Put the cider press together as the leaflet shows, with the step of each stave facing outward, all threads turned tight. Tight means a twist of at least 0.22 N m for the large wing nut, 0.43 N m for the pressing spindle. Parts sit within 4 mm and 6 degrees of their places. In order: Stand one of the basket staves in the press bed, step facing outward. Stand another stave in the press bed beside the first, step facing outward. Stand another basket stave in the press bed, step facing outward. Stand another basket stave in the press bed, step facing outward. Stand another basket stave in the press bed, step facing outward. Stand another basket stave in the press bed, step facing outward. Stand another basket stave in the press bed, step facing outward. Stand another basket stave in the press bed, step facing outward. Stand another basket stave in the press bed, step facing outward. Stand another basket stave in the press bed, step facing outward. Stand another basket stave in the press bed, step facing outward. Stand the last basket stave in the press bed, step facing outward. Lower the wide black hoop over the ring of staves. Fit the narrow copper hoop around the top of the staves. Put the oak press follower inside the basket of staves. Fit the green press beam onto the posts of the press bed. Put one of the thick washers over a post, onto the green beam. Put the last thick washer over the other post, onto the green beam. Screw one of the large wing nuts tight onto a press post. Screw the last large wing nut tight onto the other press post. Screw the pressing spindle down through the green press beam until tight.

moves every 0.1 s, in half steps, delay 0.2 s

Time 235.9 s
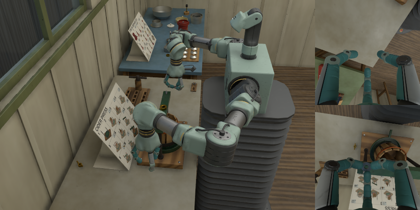C536 R518723592500600500449500414019t500480633i514508633m486508632e530683661 L485717457500600500570500572054t500535647i530482646m470483647e541658415

R458496372500478500500
R457496374499480502500
R457494374499480502500
R458496375499480502500
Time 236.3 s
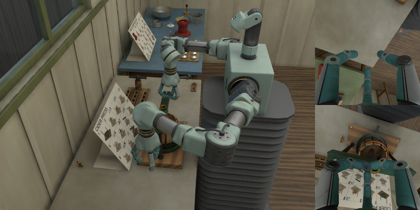C536 R510723569500600501460501408019t500480633i514508633m486508632e516681639 L485717457500600500570500572054t500535647i530482646m470483647e541658415

R457496374499478502500
R458498375499478502500
R460504384497480500500
R470522410497484500500
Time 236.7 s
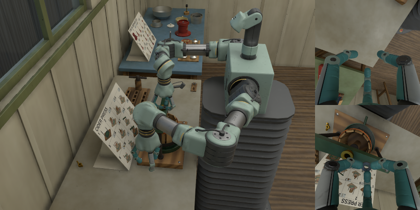C536 R502723546500600501472501404019t500480633i514508633m486508632e509678617 L485717457500600500570500572054t500535647i530482646m470483647e541658415

R482538446i498497498
R493534475499496502500
hold
hold
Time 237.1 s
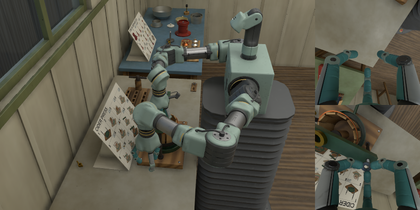C536 R496727531501600500481501402019t500480633i515508632m486508632e508677600 L485717457500600500570500572054t500535647i530482646m470483647e541658415

R503498502499500502500
hold
hold
hold
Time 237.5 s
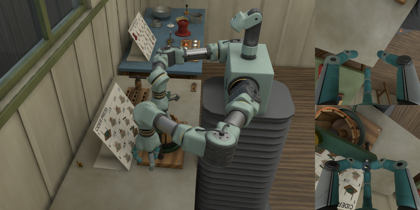C536 R496729531500600500481500402020t500480633i515507632m486508632e508679599 L485717457500600500570500572054t500535647i530482646m470483647e541658415

hold
hold
R504498505
R505498506
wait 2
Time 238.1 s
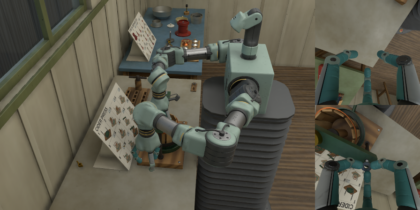C536 R496729531500600500481500402020t500480633i515507632m486508632e508679600 L485717457500600500570500572054t500535647i530482646m470483647e541658415

hold
R503500500
R501504498
R501508498
R500512500
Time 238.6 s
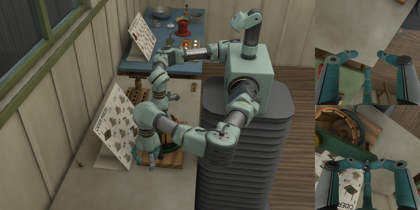C536 R496729531500600500481500402020t500480633i515507632m486508632e508679600 L485717457500600500570500572054t500535647i530482646m470483647e541658415

R502516501
R503518502
R503518502t500505497m502497499
R503516502
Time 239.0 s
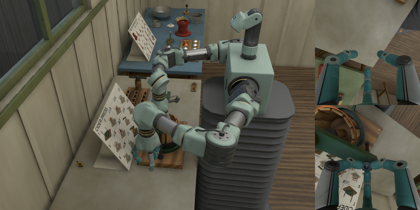C536 R496732531500600500481500402020t500480633i515507632m486508632e508681600 L485717457500600500570500572054t500535647i530482646m470483647e541658415

hold
hold
hold
R502500501t500503498m502498498
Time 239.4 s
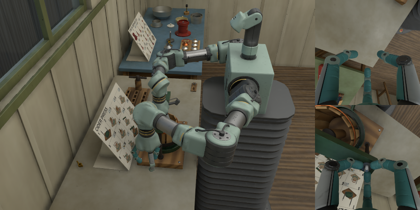C536 R496734531500600500481500402019t500480632i515507632m485508633e508683600 L485717457500600500570500572054t500535647i530482646m470483647e541658415

Rt500501499i499499499m501499499
Rt500499500i501500500m499500500
R503492502t500498500i502501500m498501500
R503466502t500496500i503502500m496502500
R505438506t500491500i509506500m490506500
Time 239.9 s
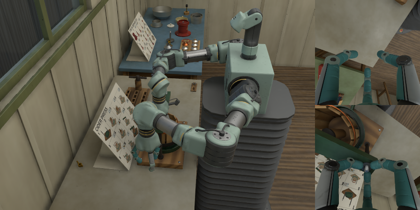C536 R496735531500600500481500402020t500480632i515507632m485508633e508684600 L485717457500600500570500572054t500535647i530482646m470483647e541658415

R512420528500506500500i509506500m491506500
R522422555500512500500i507505500
R533444589500520500500
R541470612500524500500e509506599
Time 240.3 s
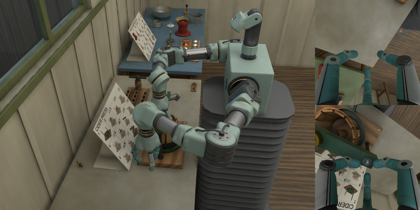C536 R497727532500600500481500402037t500472632i522512632m477513633e508678601 L485717457500600500570500572054t500535647i530482646m470483647e541658415

R545492624501528498500e516522616
R546500625501528498500
R546498625501530498500
R546498625500528500500
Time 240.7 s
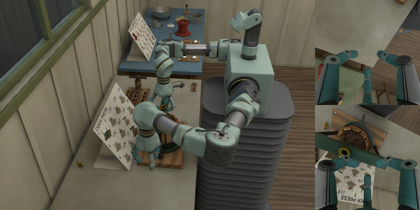C536 R503720549499600500468500405043t500470632i525514632m475515633e509677618 L485717457500600500570500572054t500535647i530482646m470483647e541658415

R546498625500528500500
R546498625501528498500
R546498625501530498500
R546498625501530498500
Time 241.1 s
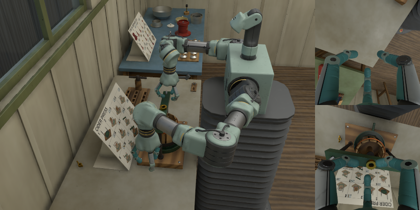C536 R510720571499600500452499413043t500470632i525514632m475515633e516680639 L485717457500600500570500572054t500535647i530482646m470483647e541658415

R546498625501528498500
R546502625501528498500
R546516623501528498500
R544532619500528500500
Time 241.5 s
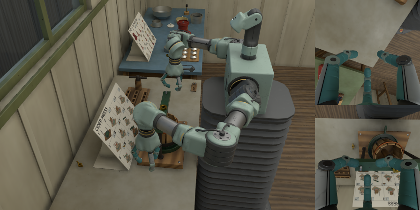C536 R518720593500600500437500423043t500470632i525514632m475515633e528681660 L485717457500600500570500572054t500535647i530482646m470483647e541658415

R541546615500528500500
R541554612500528500500
R542558610503530500500
R542560610503530500500
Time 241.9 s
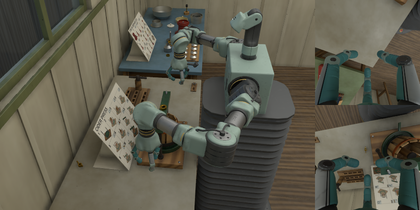C536 R525725614500600499424500435043t500470632i525514632m475515633e549685678 L485717457500600500570500572054t500535647i530482646m470483647e541658415

R542558610502530501500
R541558612500528500500
R541558612500528500500
R540560609500528500500
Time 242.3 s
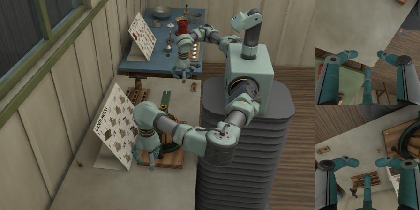C536 R532736634500600500414500449043t500470632i525514632m475515633e574687689 L485717457500600500570500572054t500535647i530482646m470483647e541658415

R540558609502528501500
R540558609502528501500
R539558611502528501500
R539558611500530500500
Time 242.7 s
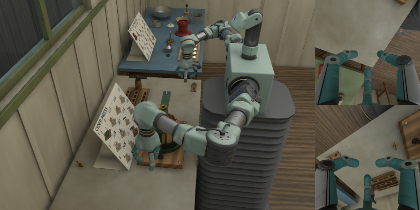C536 R539747653500600500406500465043t500470632i525514632m475515633e597683693 L485717457500600500570500572054t500535647i530482646m470483647e541658415

R540558609500530500500
R540558609500528500500
R540558609502528501500
R542558610502528501500
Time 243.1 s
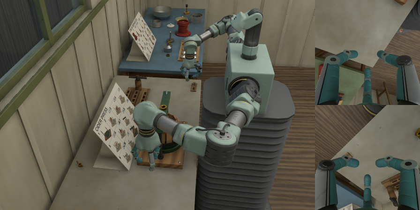C536 R546757673501600500402500482043t500470632i525514632m475515633e609675693 L485717457500600500570500572054t500535647i530482646m470483647e541658415

R540558609502528501500
R540558609500528500500
R540562606500528500500
R538566603502528501500
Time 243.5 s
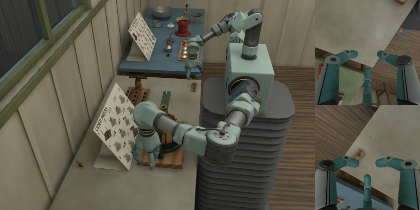C536 R553768692500600500400500499043t500470632i525514632m475515633e613672692 L485717457500600500570500572054t500535647i530482646m470483647e541658415

R531574578502522501500
R520574551502514501500
R511554522
hold
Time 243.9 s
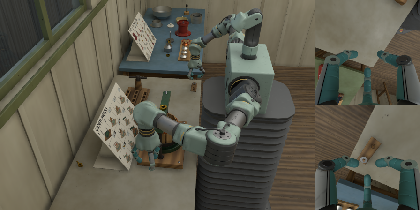C536 R559780710500600499401500516043t500470632i525514632m475515633e611676693 L485717457500600500570500572054t500535647i530482646m470483647e541658415

R502504501
hold
hold
hold
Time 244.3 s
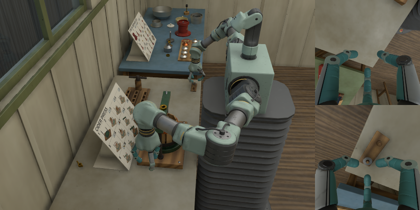C536 R560787713500600500402500519043t500470632i525514632m475515633e608680693 L485717457500600500570500572054t500535647i530482646m470483647e541658415

hold
R501498496
hold
R501498496
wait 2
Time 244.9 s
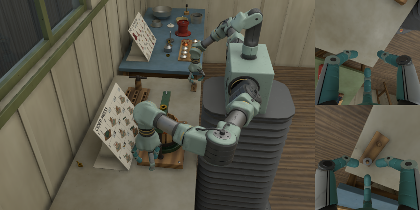C536 R560787713500600500402500518043t500470632i525514632m475515633e608680693 L485717457500600500570500572054t500535647i530482646m470483647e541658415

R501510498t500502500i496498500m505497499
R501522498
R501534498t500503500i496498500
R501534498t500505500i496498500m504498500
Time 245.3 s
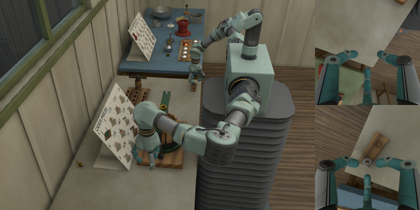C536 R560789713500600500402500518039t500471632i524513632m477513633e608681693 L485717457500600500570500572054t500535647i530482646m470483647e541658415

R501522498i496498500m504498500
R501508498t500504500i496498500m504498500
Rt500503500i496498500m504498500
Rt500504500i496498500m504498500
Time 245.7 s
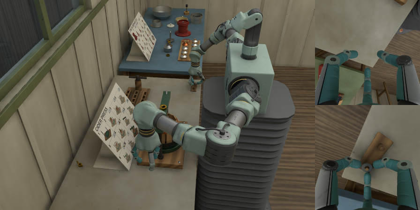C536 R560794713500600500402500518029t500476632i519511632m481511632e606685693 L485717457500600500570500572054t500535647i530482646m470483647e541658415

Rt500504500i496498500m504498500
Rt500504500i496498500m504497500
Rt500500499i499499499m501499499
Rt500502498i496498497m504498497
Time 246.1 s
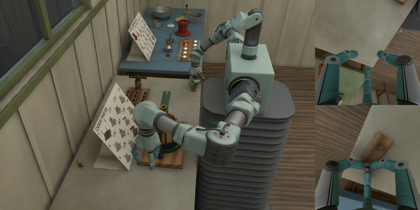C536 R560794713500600500402500518021t500480633i515509633m485509633e606685693 L485717457500600500570500572054t500535647i530482646m470483647e541658415

hold
hold
R503492500i496498498
R503484500
R502478501
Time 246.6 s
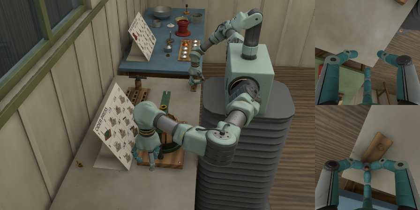C536 R560794713500600500402500518020t500480632i515508632m486508632e606685693 L485717457500600500570500572054t500535647i530482646m470483647e541658415

R501472498
R501458496
R497442490
R488422472500494500500
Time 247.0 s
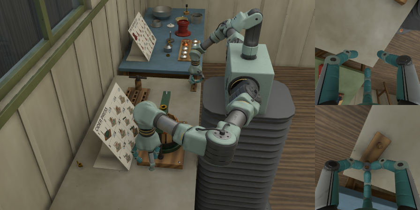C536 R560791713500600500402500518020t500480632i515508632m486508632e607683693 L485717457500600500570500572054t500535647i530482646m470483647e541658415

R478410448500486500500
R466412420500478500500
R458424404500474500500
R453434393500474500500
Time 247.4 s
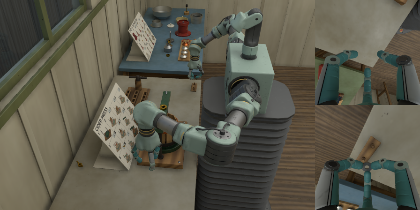C536 R558777707500600500401500514020t500480632i515508632m486508632e611676693 L485717457500600500570500572054t500535647i530482646m470483647e541658415

R451438392500472500500
R452438391500472500500
R454440392498472499500
R452438391498472499500
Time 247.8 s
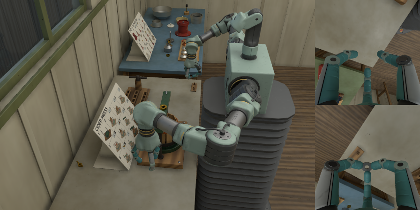C536 R549766689500600501400500497020t500480632i515508632m486508632e611673693 L485717457500600500570500572054t500535647i530482646m470483647e541658415

R452440391498472499500
R451438392500470500500e433542502
R451440392500470500500e418540498
R451438392500472500500e406536495
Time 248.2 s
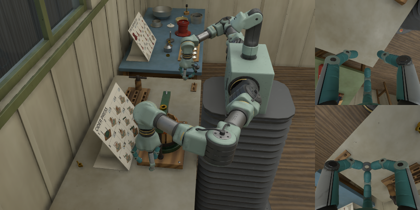C536 R540755670500600500402500480020t500480632i515508632m486508632e606678693 L485717457500600500570500572054t500535647i530482646m470483647e541658415

R452440391500472500500e393538488
R454440392500472500500
R454440392498472499500
R451438392498472499500
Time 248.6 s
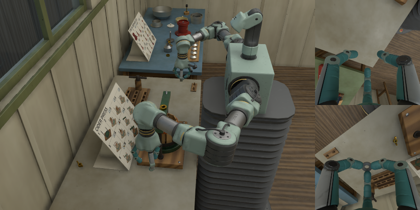C536 R531745651500600501407500463020t500480632i515508632m486508632e590685692 L485717457500600500570500572054t500535647i530482646m470483647e541658415

R451438392500470500500
R452438391500470500500
R454440392500472500500
R452442391497472500500
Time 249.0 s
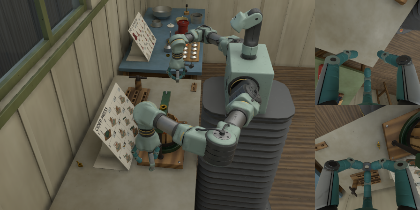C536 R522734632500600501415500447020t500480632i515508632m486508632e568688687 L485717457500600500570500572054t500535647i530482646m470483647e541658415

R452450391499472502500
R452464388500472500500
R454482392500474500500
R464510416498480499500
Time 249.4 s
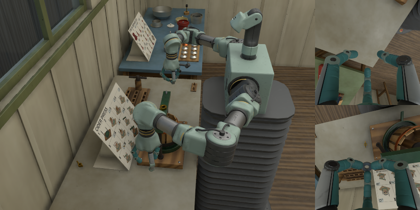C536 R513725612500600500426500433020t500480632i515508632m486508632e545685675 L485717457500600500570500572054t500535647i530482646m470483647e541658415

R476532447497486500500
R492534477
hold
hold
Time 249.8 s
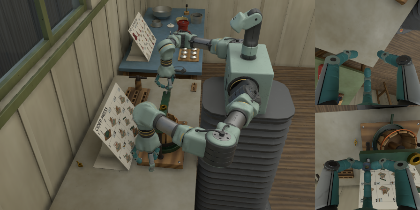C536 R507727598501600500434501425020t500480632i515508632m486508632e531685662 L485717457500600500570500572054t500535647i530482646m470483647e541658415

hold
hold
hold
hold
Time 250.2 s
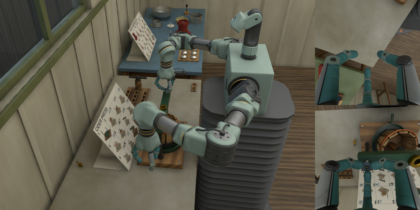C536 R507729597500600500434500425020t500480632i515508632m486508632e531687661 L485717457500600500570500572054t500535647i530482646m470483647e541658415

R502498504
R504498505
hold
hold
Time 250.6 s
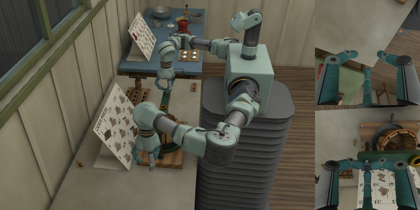C536 R507729597500600500434500425020t500480632i515508632m486508632e531687661 L485717457500600500570500572054t500535647i530482646m470483647e541658415

Ri496498497m503497497
hold
hold
R502504501
R502510501
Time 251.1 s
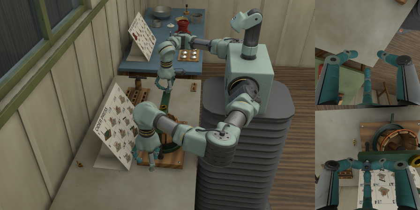C536 R507729598500600500434500425020t500480632i514508632m485508632e531687662 L485717457500600500570500572054t500535647i530482646m470483647e541658415

R502518501
R502520501
R502522501
R503524502
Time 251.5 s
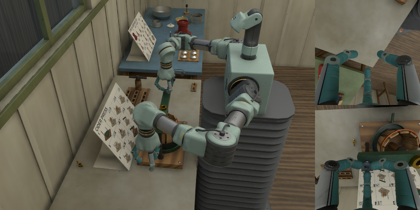C536 R507730598500600500434500424020t500480632i514508632m485508632e531688662 L485717457500600500570500572054t500535647i530482646m470483647e541658415

R503516502
hold
hold
hold
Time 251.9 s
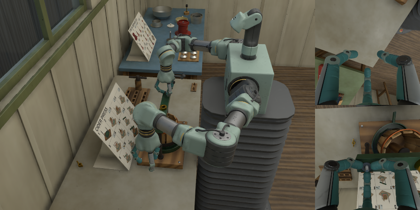C536 R507735598500600500434500424020t500480632i514508632m485508632e532690662 L485717457500600500570500572054t500535647i530482646m470483647e541658415

Rt500501499i499499499m502499499
R503500502t500499500i500499500m501500500
Rt500498500i501501500m499501500
R503494502t500497500i503502500m497501500
R503468502t500496500i504503500m496502500
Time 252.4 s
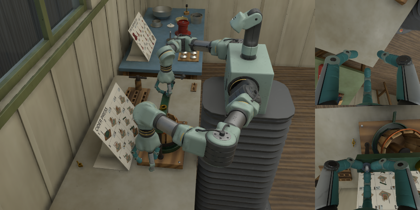C536 R507735598500600500434500425020t500479632i514508632m485508632e532691662 L485717457500600500570500572054t500535647i530482646m470483647e541658415

R502440501t500496500i507504500m494504500
R502418501i505503501
R503416500i504502501m496503501
R503438500
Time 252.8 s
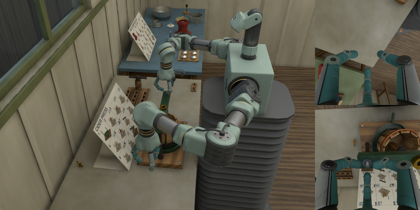C536 R507729598500600500434500425031t500475632i520512632m480511632e531688662 L485717457500600500570500572054t500535647i530482646m470483647e541658415

hold
hold
hold
Rt500500501
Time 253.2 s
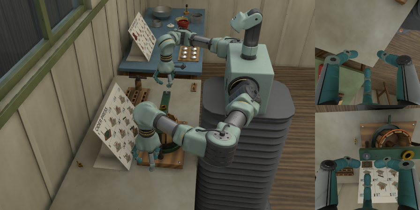C536 R507719597500600500434500425036t500474632i522513633m478513633e530680661 L485717457500600500570500572054t500535647i530482646m470483647e541658415

R503498502t500494506i506503506m494503506
Rt500478514i521512514m479512514
Rt500463515i533519515m467519515
Rt500454507i537522508m463522508
Rt500467500i529517500m471517500
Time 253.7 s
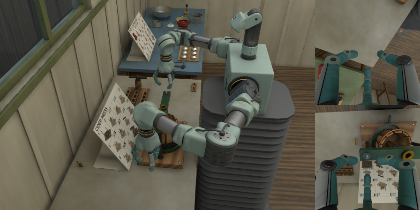C536 R507719598500600500434500425065t500459643i535520643m465520644e530680661 L485717457500600500570500572054t500535647i530482646m470483647e541658415

Rt500482497i517510497
hold
hold
Rt500499500
